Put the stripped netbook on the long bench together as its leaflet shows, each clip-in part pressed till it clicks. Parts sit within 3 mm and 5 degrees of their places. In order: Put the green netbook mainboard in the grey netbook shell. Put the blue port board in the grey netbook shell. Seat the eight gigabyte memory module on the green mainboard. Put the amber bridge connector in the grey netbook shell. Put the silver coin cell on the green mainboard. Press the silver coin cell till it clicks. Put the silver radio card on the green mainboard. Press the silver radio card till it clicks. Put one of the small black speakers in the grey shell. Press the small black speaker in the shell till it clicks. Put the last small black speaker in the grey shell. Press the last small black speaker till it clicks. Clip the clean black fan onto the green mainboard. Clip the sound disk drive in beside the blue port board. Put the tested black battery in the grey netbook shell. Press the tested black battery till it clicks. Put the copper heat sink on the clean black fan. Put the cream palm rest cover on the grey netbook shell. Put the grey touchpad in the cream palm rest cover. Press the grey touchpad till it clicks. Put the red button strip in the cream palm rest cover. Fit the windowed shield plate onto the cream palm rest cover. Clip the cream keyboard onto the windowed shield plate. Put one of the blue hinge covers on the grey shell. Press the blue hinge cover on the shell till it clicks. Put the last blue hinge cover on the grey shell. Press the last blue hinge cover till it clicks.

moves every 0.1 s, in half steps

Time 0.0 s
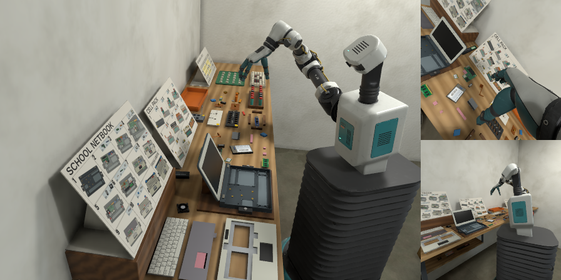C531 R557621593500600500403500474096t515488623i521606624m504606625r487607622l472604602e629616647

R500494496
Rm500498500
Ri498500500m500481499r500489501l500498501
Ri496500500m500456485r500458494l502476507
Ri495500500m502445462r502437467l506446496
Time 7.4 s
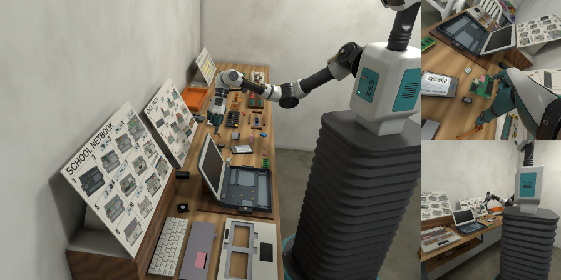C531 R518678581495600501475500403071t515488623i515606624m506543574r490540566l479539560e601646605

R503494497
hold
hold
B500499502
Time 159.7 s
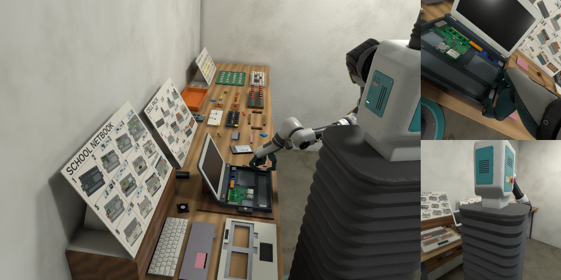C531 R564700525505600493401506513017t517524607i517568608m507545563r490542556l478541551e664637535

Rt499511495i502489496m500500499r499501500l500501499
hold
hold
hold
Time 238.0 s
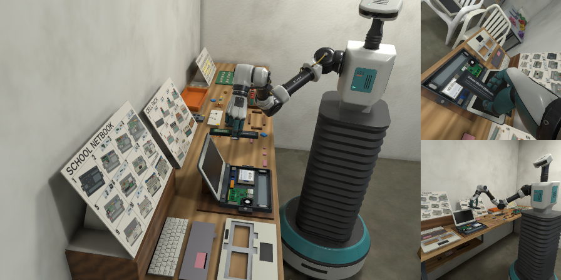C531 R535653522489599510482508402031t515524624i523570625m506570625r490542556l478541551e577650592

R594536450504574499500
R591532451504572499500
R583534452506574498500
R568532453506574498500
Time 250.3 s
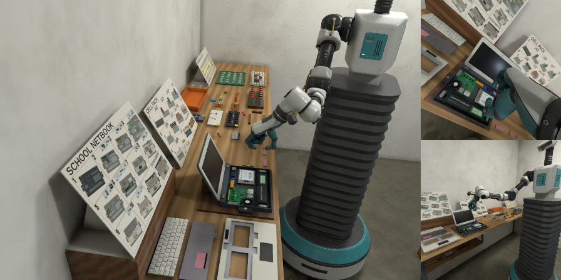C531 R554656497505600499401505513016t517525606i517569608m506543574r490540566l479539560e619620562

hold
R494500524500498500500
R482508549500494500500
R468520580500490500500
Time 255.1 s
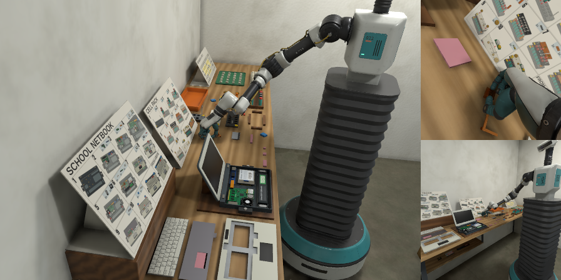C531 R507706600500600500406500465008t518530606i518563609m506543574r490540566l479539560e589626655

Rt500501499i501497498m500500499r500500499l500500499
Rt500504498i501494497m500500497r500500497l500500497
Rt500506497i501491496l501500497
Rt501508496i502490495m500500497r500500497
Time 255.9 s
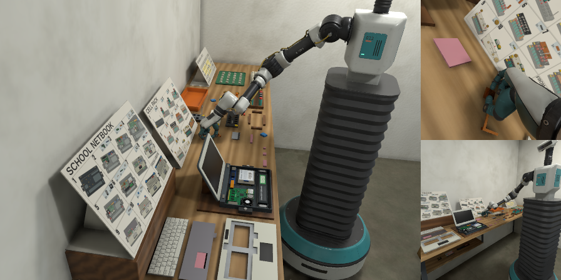C531 R507706600500600500406500465008t518530607i519562608m506544568r490540560l479540554e589626655

hold
Rm500500497r500501498l500501498
R502494499
R502478499
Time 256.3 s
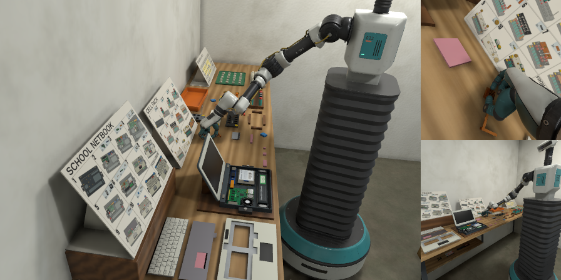C531 R507705600500600500406500465008t518530607i518562608m506544564r490541558l479541552e589625655

R503456501500502500500m500501498r499501499l500501499
R506424504500508500500
R512408508500518500500
R524426512500538500500i502488494r500501499
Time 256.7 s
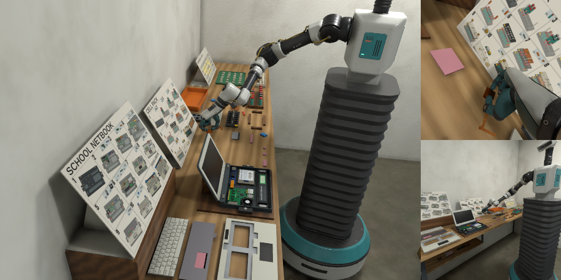C531 R508692601499600500404499472008t519530607i518562608m506545563r490542557l478542551e583613663

R537458518500556500500
R541484525500566500500
R542492527502570499500
R541496530501570497500
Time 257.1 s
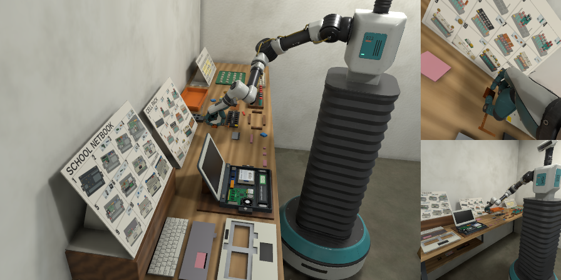C531 R514689605499600500400499508008t519530607i518562608m506545563r490542556l478542551e581608665

R543498529499572498500
R542496527500570500500
R542496527502570499500
R542496527501570497500
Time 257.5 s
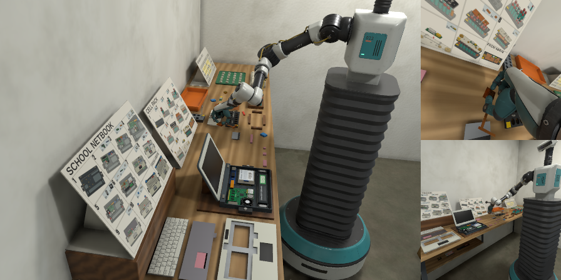C531 R523689611499600500417500556008t519530607i518562608m506545563r490542556l478542551e585615664

R542498527501572497500
R542498527501572497500
R542498527502570499500
R542496527500570500500
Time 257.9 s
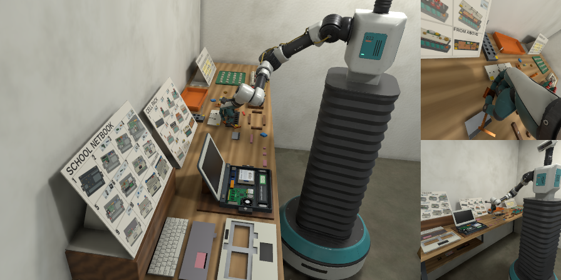C531 R530689617500600500451500587008t519530607i518562608m506545563r490542556l478542551e586619661

R541498525499568498500
R536496523499560498500
R529498519501548497500
R519496512501530497500
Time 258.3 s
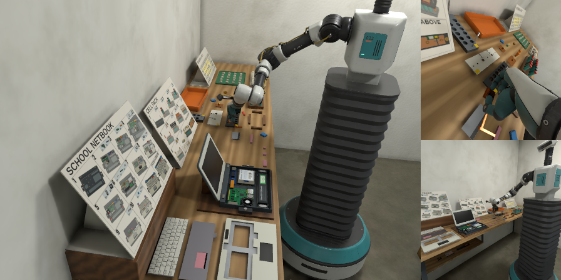C531 R536689621500600500485500599008t519530607i518562608m506545563r490542556l478542551e584618660

hold
hold
Rt499511494r500501499
hold
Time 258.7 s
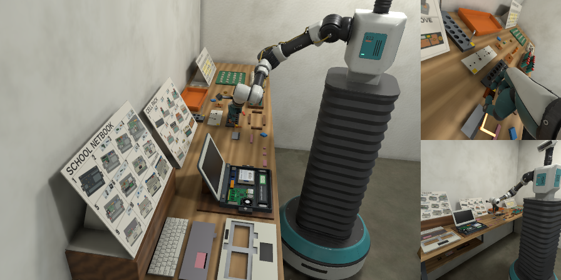C531 R537689621501600500488500599008t518530607i518562608m506545563r490543556l478542551e584617660

B501501500
B504502499
B508504498
B513507497
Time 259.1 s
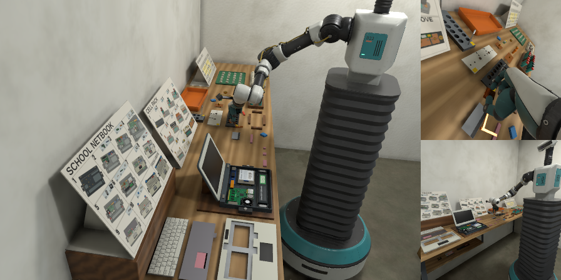C531 R537689620501600499488501599008t518530607i518562608m506545563r490543556l478542551e584617658

B518509496
B523512494
B527514493
B531516493
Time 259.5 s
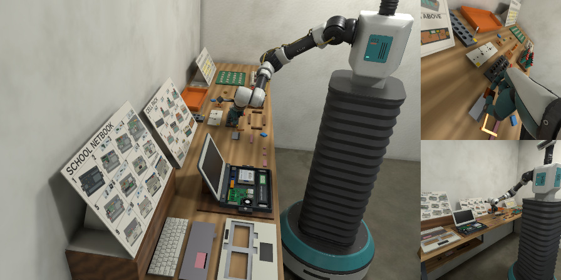C531 R538689611501600500490500599008t518530607i518562608m506545563r490543556l478542551e586617650

B534517492
B538520491
B542522490
B545523489
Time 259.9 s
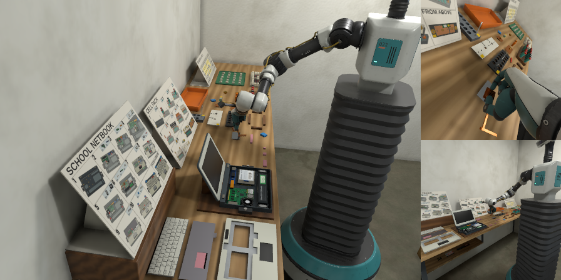C531 R540689597501600499492501600008t518530607i518562608m506545563r490543556l478542551e588617635

B548525488
B550526488
B552527488
B555528487
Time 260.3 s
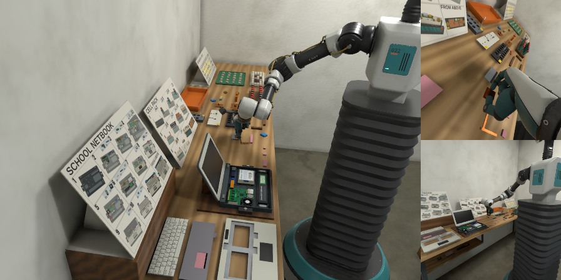C531 R542689579501600500496501600008t518530607i518562608m506545563r490543556l478542551e591617616

B556529486
B558530486
B558530486
B559530486
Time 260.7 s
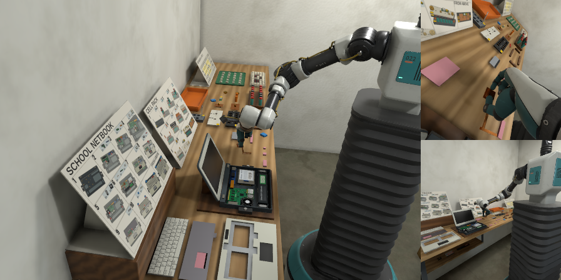C531 R543689558501600499500501600008t518530607i518562608m506545563r490543556l478542551e593617593

B560530485
B559530486
B558530486
B558530486
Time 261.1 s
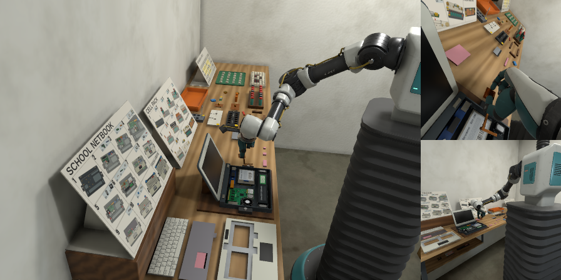C531 R542689536501600500504500600008t518530607i518562608m506545563r490543556l478542551e595617569

B555528487
B554527487
B553527487
B550526488
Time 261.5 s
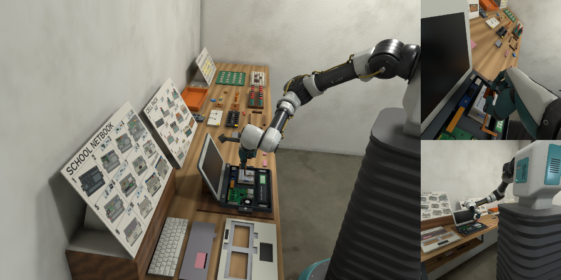C531 R542689519501600499508500600008t518530607i518562608m506545563r490543556l478542551e595617548

B546524489
B544522489
B541521490
B537519491
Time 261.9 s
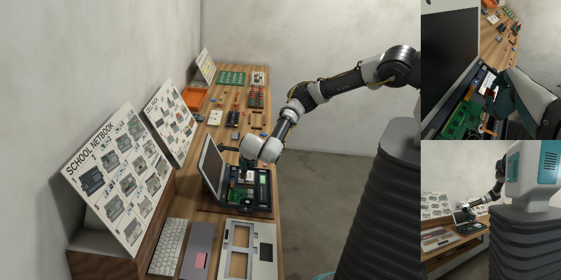C531 R541689501501600500511500599008t518530607i518562608m506545563r490543556l478542551e595617530

B533517492
B530515493
B526514494
B521511495
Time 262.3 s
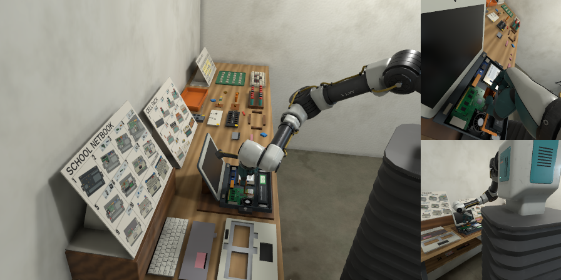C531 R539689491501600500513500599008t518530607i518562608m506545563r490543556l478542551e595617518

B516509496
B512506497
B507504498
hold
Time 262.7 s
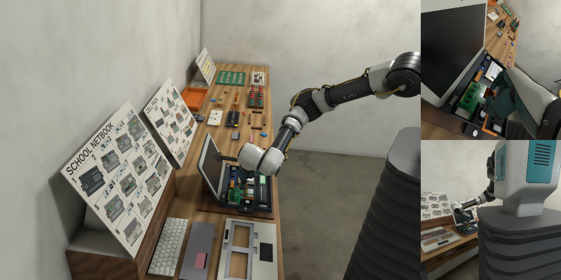C531 R539689487501600500514500599008t518530607i518562608m506545563r490543556l478542551e594617512

hold
R503498503
R502514506500500494500
R502532510500502487500
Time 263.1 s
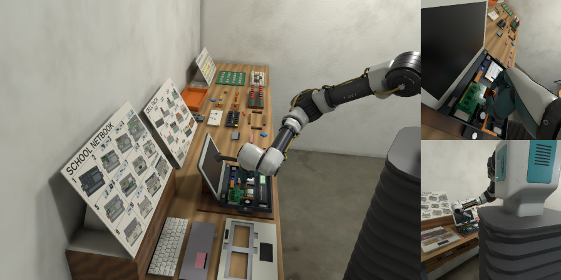C531 R540691488503600499514500599008t518530607i518562608m506545563r490543556l478542551e595618512

R501546508
R501544504500500496500
R502528499
hold
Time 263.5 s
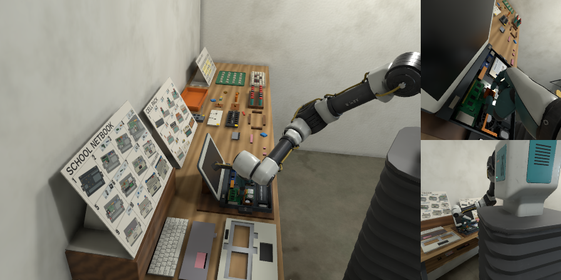C531 R540698489507600499514500599008t518530607i518562608m506545563r490543556l478542551e598626506

R501498497
hold
hold
R499498498
R499502496502500499500
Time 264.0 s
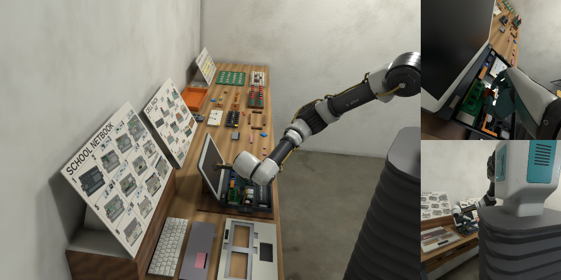C531 R539699489507600499514500599008t518530607i518562608m506545563r490543556l478542551e599627506

R500504494
R500506496
R501506497
R500506500
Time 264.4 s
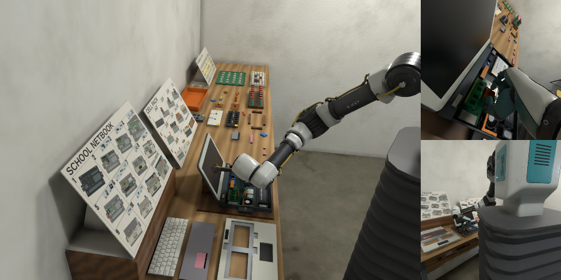C531 R539700489507600500514499599008t518530607i518562608m506545563r490543556l478542551e599629503

R502504499
R502496499
hold
hold
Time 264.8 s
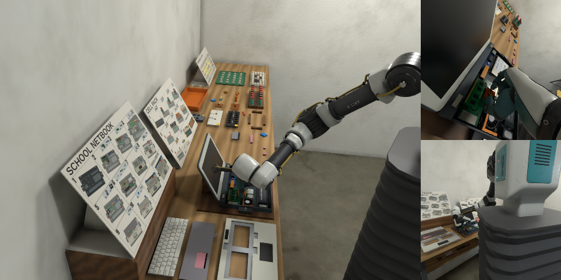C531 R539700489507600500514499599008t518530607i518562608m506545563r490543556l478542551e599629503

hold
hold
hold
R503504497501500508500
R503512497499500515500
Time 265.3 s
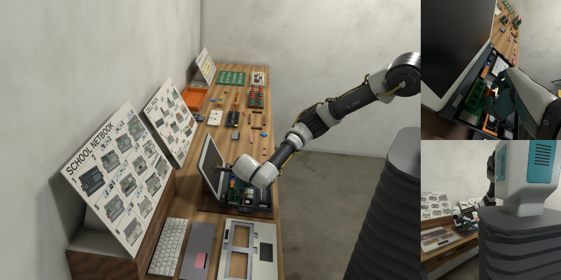C531 R539701489506600500514499599008t518530607i518562608m506545563r490543556l478542551e600629503

R504518499
R504526499
R504530499500500500500
R502530499
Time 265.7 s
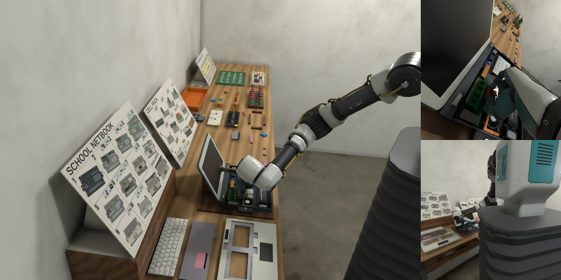C531 R539702488499600500514500599008t517530605i518564607m506545563r490543556l478542551e601630503

R502528499t501510497
hold
hold
hold
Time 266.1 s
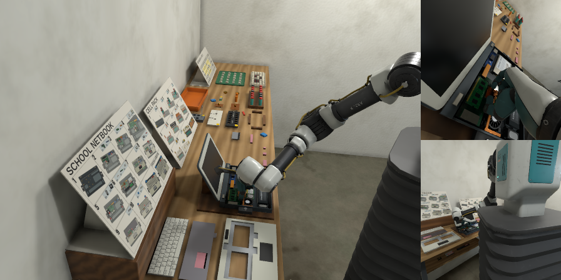C531 R539703488499600501514499599009t517530605i518564607m506545563r490543556l478542551e602631503

R504508500
R504496500
R504488499
R504482499
